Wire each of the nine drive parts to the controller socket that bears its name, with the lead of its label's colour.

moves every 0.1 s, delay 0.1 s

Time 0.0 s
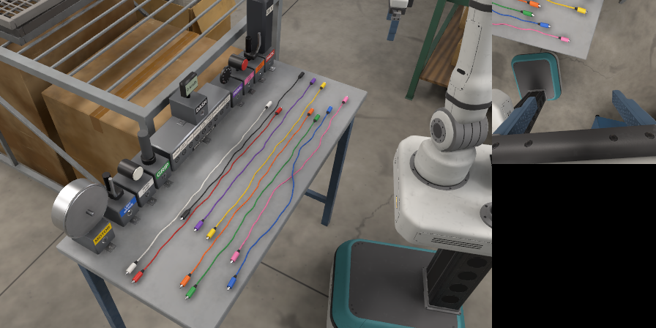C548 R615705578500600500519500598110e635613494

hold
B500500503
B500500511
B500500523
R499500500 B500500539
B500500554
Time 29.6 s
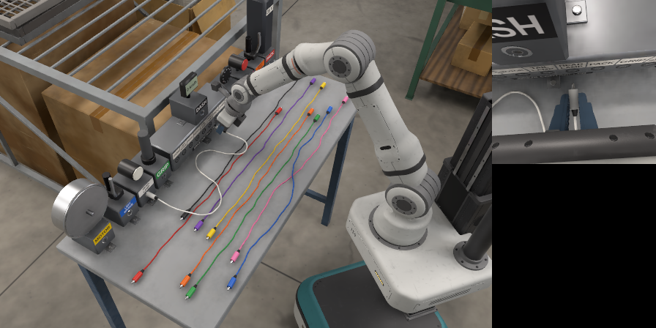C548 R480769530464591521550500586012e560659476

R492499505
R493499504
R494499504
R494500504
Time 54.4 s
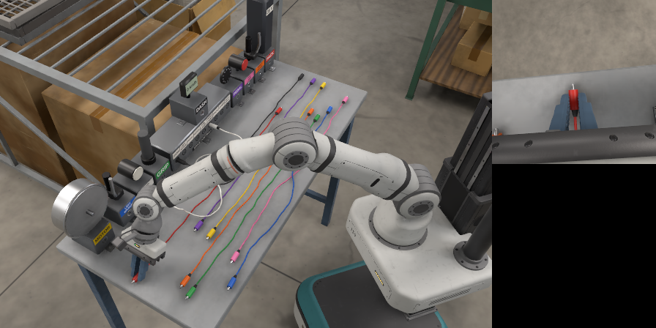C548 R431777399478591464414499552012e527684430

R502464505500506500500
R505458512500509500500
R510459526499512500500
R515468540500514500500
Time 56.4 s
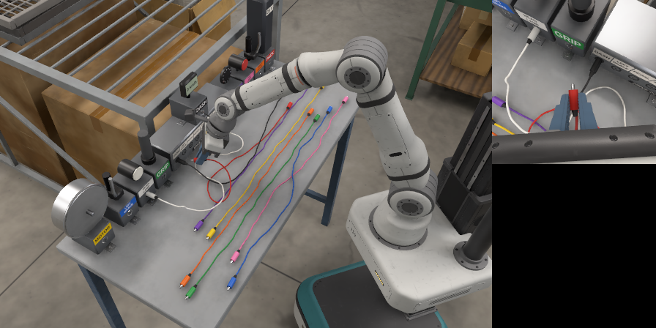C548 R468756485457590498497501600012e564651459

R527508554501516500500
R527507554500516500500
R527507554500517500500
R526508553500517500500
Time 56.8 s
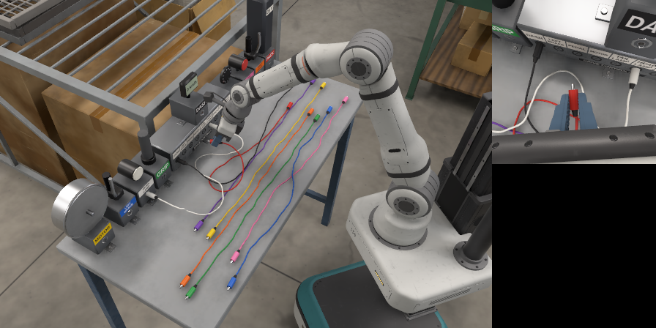C548 R478759507458590508520500598012e567651465

R524509551501516500500
R520509548501514499500
R509512539500511499500
R498515528500509500500
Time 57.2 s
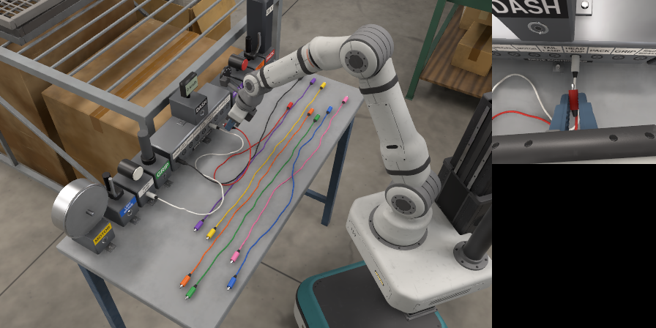C548 R488763528461591517541500591012e568653473

R490515518501506500500
R488512511501503500500
R492507505500501500500
hold
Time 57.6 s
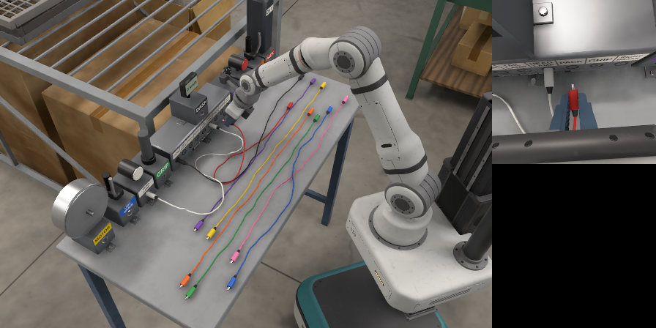C548 R485769537464591521550500587012e563658479

hold
hold
R495500503
R491500506
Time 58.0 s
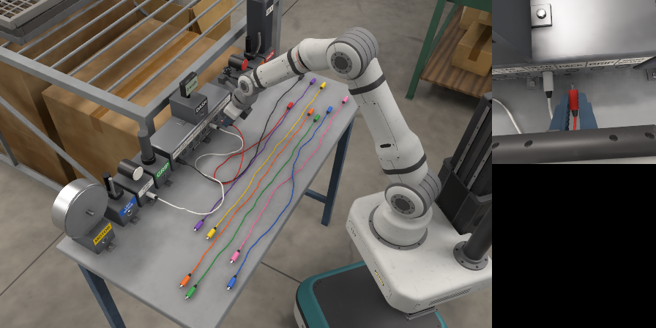C548 R485769537463591521550500587012e563659479

R490500506
R492500505
R493499504
R494499504
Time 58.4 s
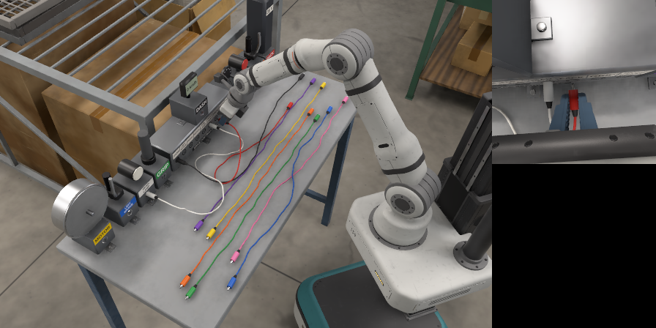C548 R481769539464591521550500587012e560661481

R494499503
R493499504
R492500505501500501500
R491500505
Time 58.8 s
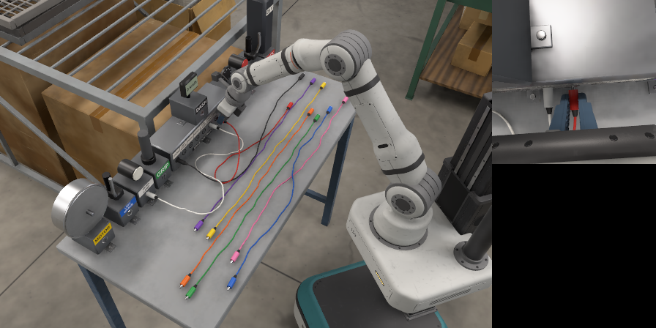C548 R480769540464591520550500587012e559662481

R489500506
R489500506
R494500503
R496500502
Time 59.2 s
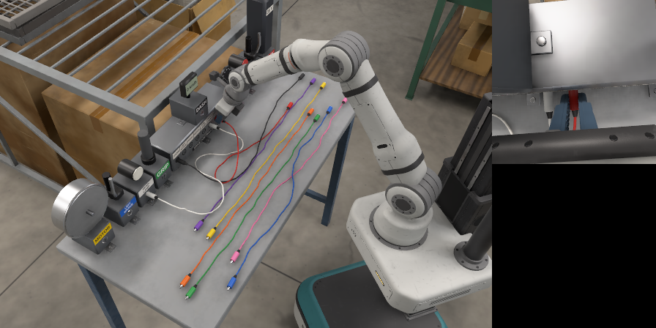C548 R479769541465592520550500587012e558663482

R498500500
R500500499
R501500499
hold
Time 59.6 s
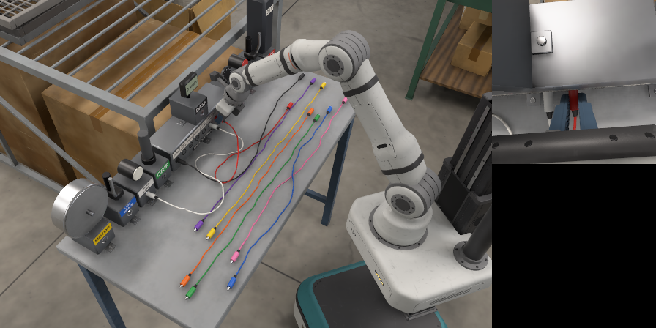C548 R479769541464591521550500586012e559663482

hold
R501500499500500500510
hold
hold
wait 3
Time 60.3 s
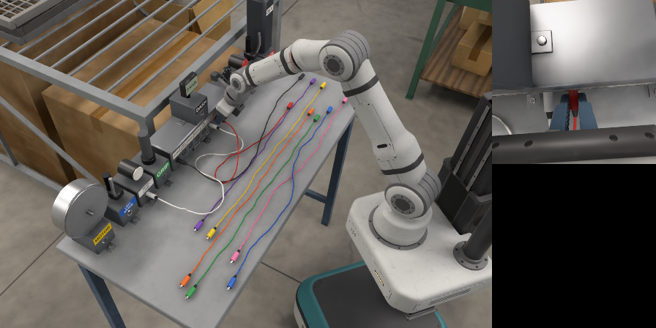C548 R479769541463590522550500586012e559662481

hold
hold
R502496499500501500500
R505489497500502500500
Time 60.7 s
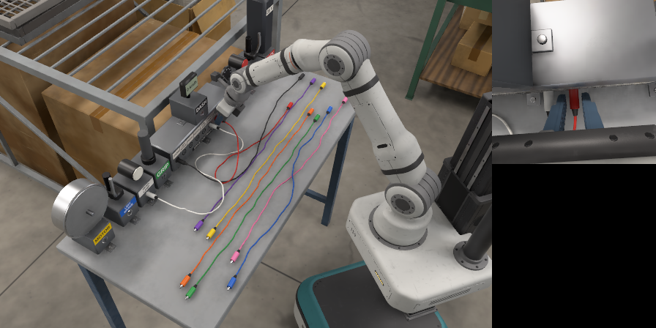C548 R479769541463590522550500586022e559662481

R512480496500506500500
R520475497500511500500
R526478501500515500500
R528485507499518500500
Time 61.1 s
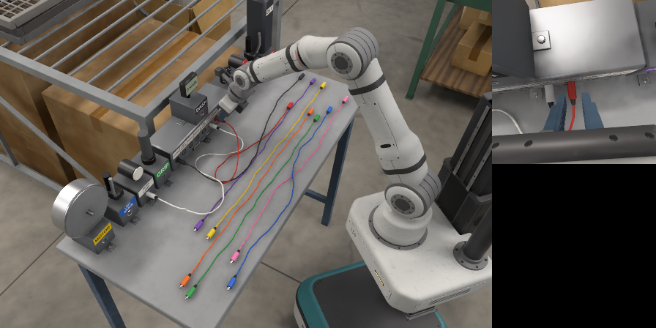C548 R483762540465590525557500582022e564658478

R527493511499519500500
R527496512500519500500
R527497512500519500500
R528498512500519500500
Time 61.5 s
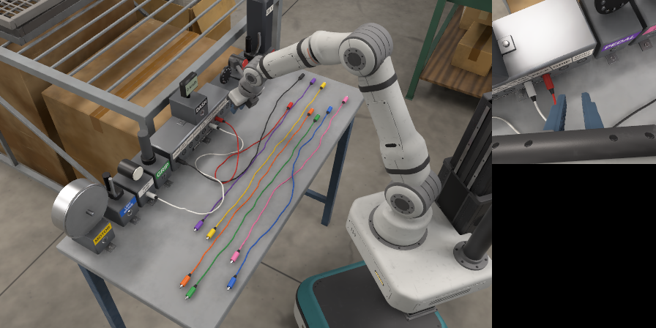C548 R495758543472591532576500565022e569654475

R527499513500519500500
R527499512500519500500
R527499512500519500500
R527500513500519499500
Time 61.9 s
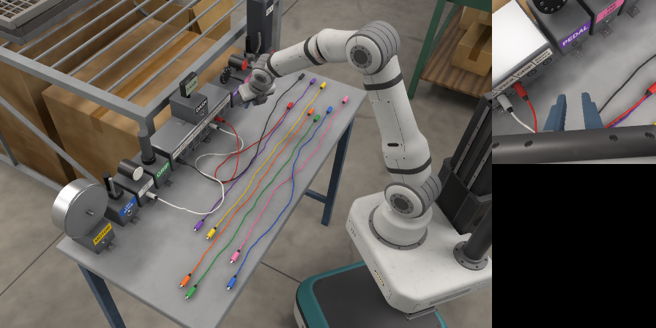C548 R506758548482590538591501542022e573652475

R527502513500519499500
R526502513500519500500
R527503513500519500500
R527503513500519500500
